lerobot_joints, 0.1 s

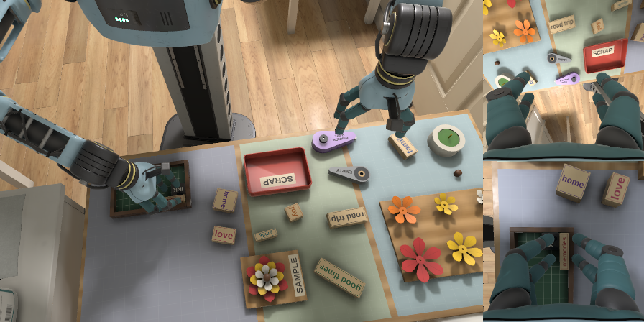R joints 85 17 -102 88 102 -56 50, 439 72 62, -10 41 -91, 97 26 1, 25, tips 19 -21 131, 19 21 131, -19 21 131, -19 -21 131. L joints 43 118 -37 113 -68 89 -83, 323 487 254, 2 0 -100, 3 -100 0, 96, tips 19 56 131, 19 -57 132, -19 -57 132, -19 57 132. Torso joints 678. Base. Camera 703 312 825, -43 -9 -90, -12 99 -5
{"right_j1.pos": 85.3, "right_j2.pos": 17.0, "right_j3.pos": -102.4, "right_j4.pos": 87.5, "right_j5.pos": 101.7, "right_j6.pos": -55.7, "right_j7.pos": 50.0, "right_grip.pos": 23, "right_thumb_x.pos": 18.6, "right_thumb_y.pos": -21.0, "right_thumb_z.pos": 131.1, "right_index_x.pos": 18.6, "right_index_y.pos": 20.6, "right_index_z.pos": 131.1, "right_middle_x.pos": -18.6, "right_middle_y.pos": 21.3, "right_middle_z.pos": 131.2, "right_ring_x.pos": -18.6, "right_ring_y.pos": -21.3, "right_ring_z.pos": 131.1, "left_j1.pos": 42.8, "left_j2.pos": 117.5, "left_j3.pos": -37.0, "left_j4.pos": 113.1, "left_j5.pos": -68.5, "left_j6.pos": 89.2, "left_j7.pos": -83.0, "left_grip.pos": 86, "left_thumb_x.pos": 18.6, "left_thumb_y.pos": 55.6, "left_thumb_z.pos": 131.4, "left_index_x.pos": 18.6, "left_index_y.pos": -56.6, "left_index_z.pos": 131.5, "left_middle_x.pos": -18.6, "left_middle_y.pos": -56.6, "left_middle_z.pos": 131.5, "left_ring_x.pos": -18.6, "left_ring_y.pos": 56.6, "left_ring_z.pos": 131.5, "t1.pos": 678.4, "forward.pos": 0.0, "left.pos": 0.0, "turn_left.pos": 0.0}

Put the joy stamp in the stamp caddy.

{"right_j1.pos": 87.6, "right_j2.pos": 21.9, "right_j3.pos": -101.9, "right_j4.pos": 93.4, "right_j5.pos": 103.5, "right_j6.pos": -57.7, "right_j7.pos": 47.7, "right_grip.pos": 23, "right_thumb_x.pos": 18.6, "right_thumb_y.pos": -20.5, "right_thumb_z.pos": 130.9, "right_index_x.pos": 18.6, "right_index_y.pos": 21.0, "right_index_z.pos": 131.2, "right_middle_x.pos": -18.6, "right_middle_y.pos": 20.7, "right_middle_z.pos": 131.4, "right_ring_x.pos": -18.6, "right_ring_y.pos": -20.6, "right_ring_z.pos": 131.4, "left_j1.pos": 44.8, "left_j2.pos": 120.4, "left_j3.pos": -48.0, "left_j4.pos": 118.8, "left_j5.pos": -72.0, "left_j6.pos": 75.7, "left_j7.pos": -78.5, "left_grip.pos": 71, "left_thumb_x.pos": 18.6, "left_thumb_y.pos": 45.0, "left_thumb_z.pos": 131.0, "left_index_x.pos": 18.6, "left_index_y.pos": -46.5, "left_index_z.pos": 131.0, "left_middle_x.pos": -18.6, "left_middle_y.pos": -46.5, "left_middle_z.pos": 131.0, "left_ring_x.pos": -18.6, "left_ring_y.pos": 46.5, "left_ring_z.pos": 131.0, "t1.pos": 677.3, "forward.pos": 0.0, "left.pos": 0.0, "turn_left.pos": 0.0}
